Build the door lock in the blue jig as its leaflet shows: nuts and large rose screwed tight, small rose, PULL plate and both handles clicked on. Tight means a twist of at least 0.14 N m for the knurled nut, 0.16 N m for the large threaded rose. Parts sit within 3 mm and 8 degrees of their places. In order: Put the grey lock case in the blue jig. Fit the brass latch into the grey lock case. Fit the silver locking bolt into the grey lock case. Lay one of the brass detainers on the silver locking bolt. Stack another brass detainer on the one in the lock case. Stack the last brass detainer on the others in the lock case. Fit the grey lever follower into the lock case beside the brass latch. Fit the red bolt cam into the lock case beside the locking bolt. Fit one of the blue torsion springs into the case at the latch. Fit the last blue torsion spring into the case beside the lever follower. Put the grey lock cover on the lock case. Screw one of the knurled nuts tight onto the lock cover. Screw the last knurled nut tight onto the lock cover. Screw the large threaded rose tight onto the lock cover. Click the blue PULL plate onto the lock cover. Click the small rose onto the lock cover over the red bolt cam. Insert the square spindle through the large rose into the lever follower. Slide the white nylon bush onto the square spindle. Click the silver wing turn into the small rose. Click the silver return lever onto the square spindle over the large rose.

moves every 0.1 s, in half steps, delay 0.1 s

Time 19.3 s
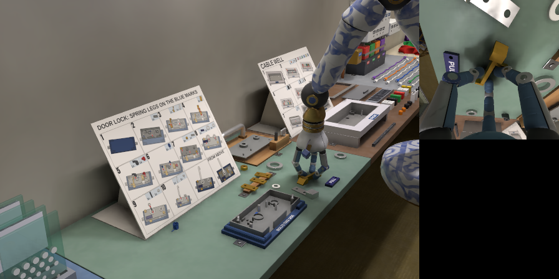C521 R570644559505599513440492580021t500481646i515509646m484509647e603513528

Rt500505500i496497500m505497500
hold
Rt500505500i496497500m505497499
Rt500499500i496498500m506496499
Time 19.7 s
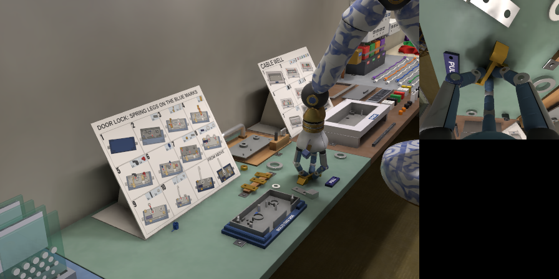C521 R570644559505599513440492580012t500485647i512507646m488508647e603513528

Ri496498500
Ri495497500m505496499
Ri496497500m505496500
Ri495497500
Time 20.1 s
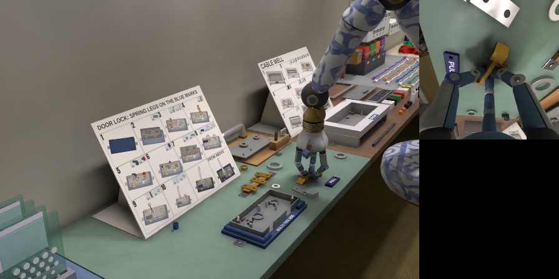C521 R570644559504599513440492580007t500483647i508505647m493505647e603513528

Rt500505498i496498497m504497497
Rt500509496i491495494m509494493
Rt500513494i487492490m513492489
hold
